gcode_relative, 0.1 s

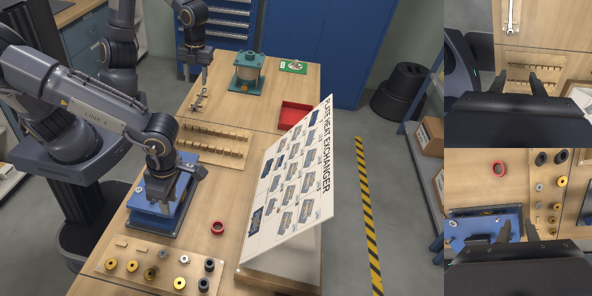R 451 -324 136, 0 1 -100, 0 -100 -1, 31. L 371 155 202, 0 0 -100, 100 0 0, 50. Base. Camera 668 -753 756, -15 72 -67, 97 24 4

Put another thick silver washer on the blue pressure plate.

T1 G91 G1 X0.7 Y-19.7 Z-6.1
